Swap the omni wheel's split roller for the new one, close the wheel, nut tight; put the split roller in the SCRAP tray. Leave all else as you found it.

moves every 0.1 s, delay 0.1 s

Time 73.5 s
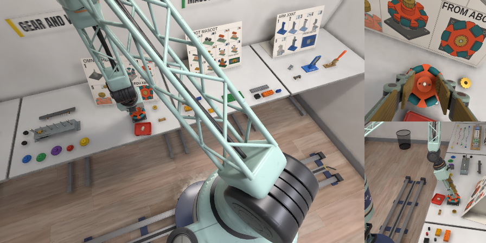C560 R430706393487591539595500532048e445512357

R507493503488502496500
R506499504485502495500
R507499503487501496500
R506499503490501498500
R507500503493500499500
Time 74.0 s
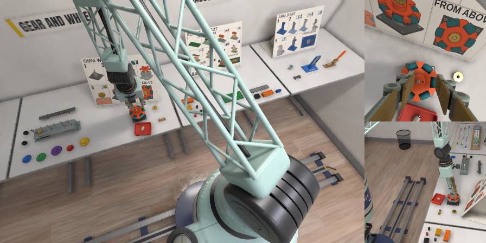C560 R433703395494597522596499529048e454505359

R508500505495500499500
R510501506497500499500
R512501508497500499500
R514502509
R516501510498501499500
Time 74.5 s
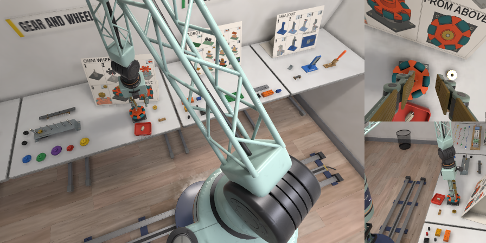C560 R439704398495599515596501529048e459505364

R516501509498501499500
R514501508498500499500
R512501507498500499500
R511501507498500499500
R511501506498500498500
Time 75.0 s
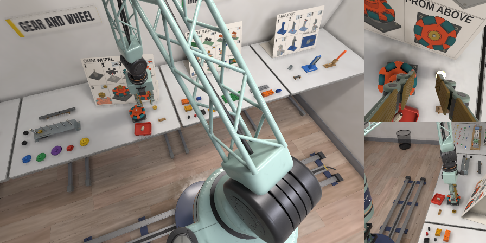C560 R446704403495599513596501529048e466505370

R509501505498500498500e506502506
R508501506e508502504
R511502504497501498500e511503504
R511493509496501499500
R514501506494501498500
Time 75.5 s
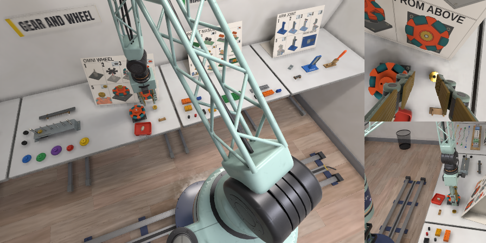C560 R450705405497599511596500528048e468507373

R513507508491501498500
R513511505489501498500
R509517504490500499500
R506523503491500500500
R502520502
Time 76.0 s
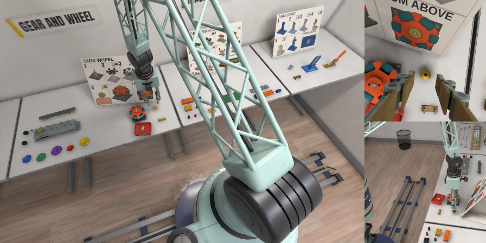C560 R455709407500600503596499527048e471510377

hold
hold
hold
R501501500
hold
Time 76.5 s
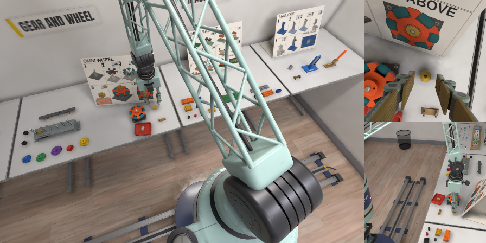C560 R455713407500600499596500527048e472515381

hold
R500500499
R501499499
hold
hold
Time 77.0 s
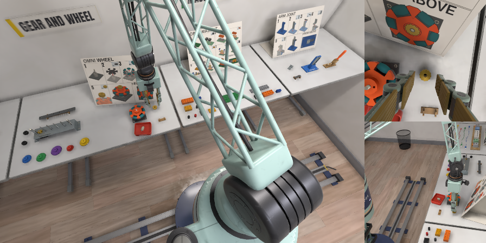C560 R455713407500600500596500527048e472514381

hold
R499509500500500500494
R500518500
R500521500
R500517500
R500512500
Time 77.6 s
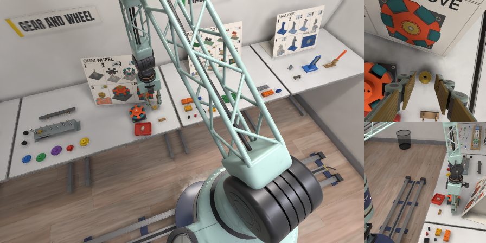C560 R455719407500600499596500528042e470520384

R500511500
R500507500
hold
hold
R500499500501500500480
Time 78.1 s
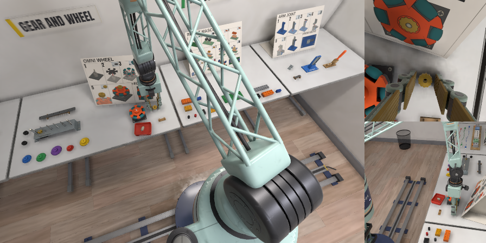C560 R455723407500600499596500527042e469523385

hold
R500500500500500500500
hold
hold
hold
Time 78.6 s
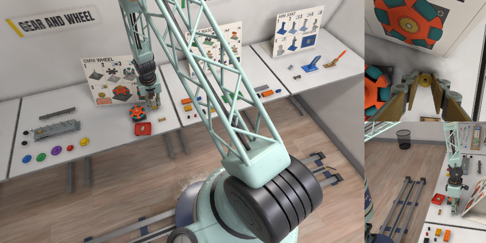C560 R455723407500600500596500527029e469523385

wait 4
R499501501
hold
hold
hold
R500490500
R500478500
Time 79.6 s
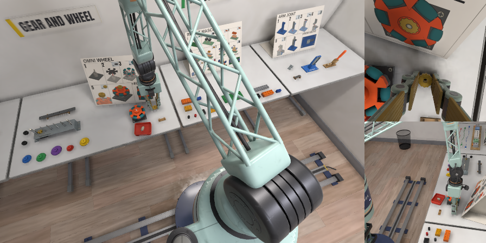C560 R455723407500600500596500527028e469523385

R500465500
R499461499
R493462496499498499500
R485467492499496499500
R475481487499494499500
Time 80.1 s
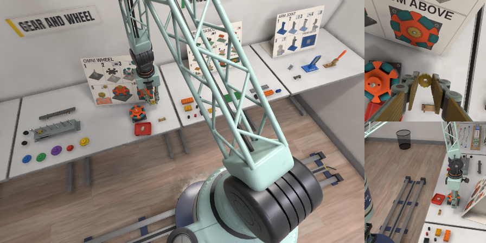C560 R454707407499600501596501528028e472509378

R469493483499493500500
R466500482500492500500
R467501481500492500500
R468500481500492501500
R470501483499493501500
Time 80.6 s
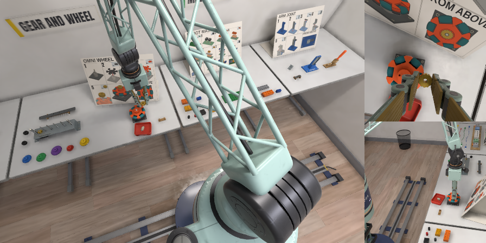C560 R438702398501600501591499541028e460506366

R478504488499495501500
R487507493499497501500
R495507497
hold
hold
